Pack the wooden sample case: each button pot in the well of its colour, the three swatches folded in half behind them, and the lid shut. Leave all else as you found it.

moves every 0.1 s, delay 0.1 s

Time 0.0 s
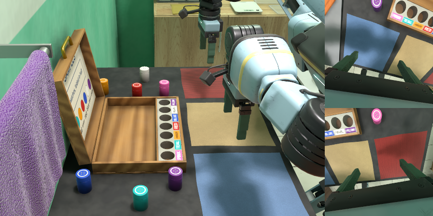C531 R539629546500600499488501599110e600569593 L547630445500600500489500599110e565585370

hold
L500500499
L500500498 B500498499
L500500496 B500496499
L501500494 B500495498
L501500492500499500500 B500494498
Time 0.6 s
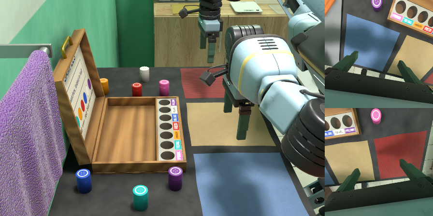C531 R539629547500600499488501599110e600569594 L547630445500600500489500599110e565585370

L501500490 B499492497
L501500488 B499490496
L502500487500499500500 B500489496
L502500485 B500488496
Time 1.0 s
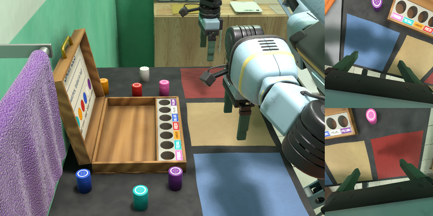C531 R540629551500600499489501599110e602569598 L547630445500600500489500599110e565586370

L501500483500499500500 B499487495
L502500483 B499486494
L503500483499499500500 B500485494
L502500481 B500485494
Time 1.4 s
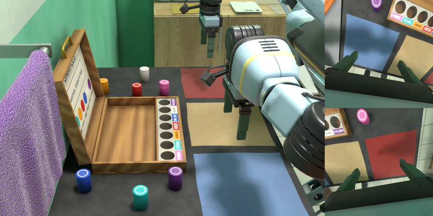C531 R541629559500600499490501600110e603569604 L547630445499600500489500599110e566587370

L502500480500499500500 B499484494
L503500479500498500500e511501482 B499484494
L503500480e511499484 B499484494
L502500480 B499484494
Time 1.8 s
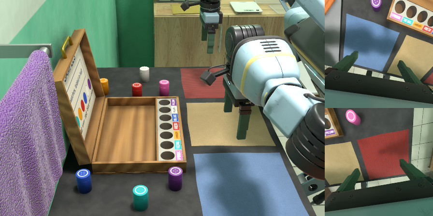C531 R542629568500600499492501600110e605569612 L547630445499600500489500599110e568588371

L502500480500499500500 B500484494
L502500481 B500484494
L502500481500499499500 B499484494
L502500482500499499500 B499485495
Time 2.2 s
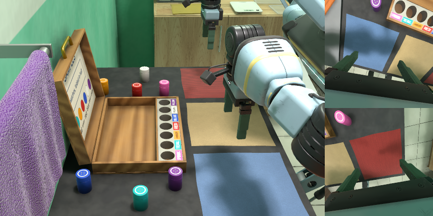C531 R543629577500600499494501600110e607569620 L546630446499600500489500599110e571589373

L502500483500499500500 B499486495
L501501484 B500488495
L502501485500499500500 B500489496
L502500487 B500489496
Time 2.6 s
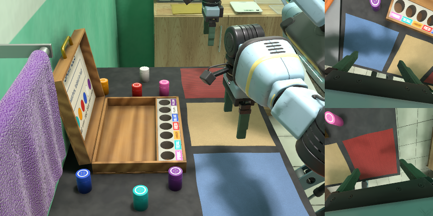C531 R545629585500600499496501600110e609569627 L547630446500600500490500599110e573591374

L501500489500499500500 B499491497
L501500491e507498494 B499492497
L501500492 B500494498
L500500494 B500496498
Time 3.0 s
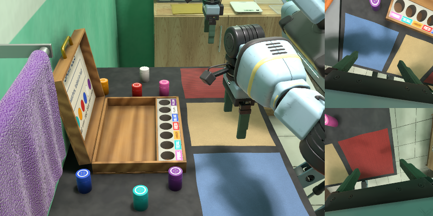C531 R546629590500600499497501600110e611569631 L547630446500600500489500599110e576591375

L500500497 B500497499
L501500498500499500500
hold
hold
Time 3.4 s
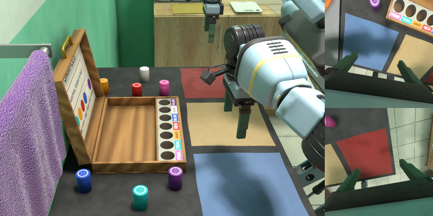C531 R546629592500600499497501600110e611568633 L547630446500600500489500599110e576591376

L497502498500500502497
L493504496500501503491
L487508493500502506500
L482511490500503508489
